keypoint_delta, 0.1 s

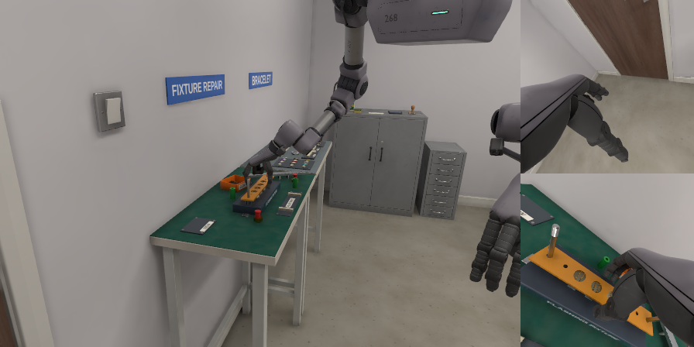R -2 413 1174, -1 100 0, -96 -1 29, 56, tips 15 11 124, 24 82 126, 5 83 125, -11 41 66, -27 37 59. L 352 270 431, 0 100 0, 79 0 62, 96, tips 15 12 123, 26 -105 124, 5 -106 125, -16 -106 122, -40 -102 103. Base. Camera 476, 0 30 95, 100 -1 0

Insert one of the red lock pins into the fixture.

R500473486496500505504500499t500500500i500500500m500500500r500500500l500501499 L500500500 B500500500
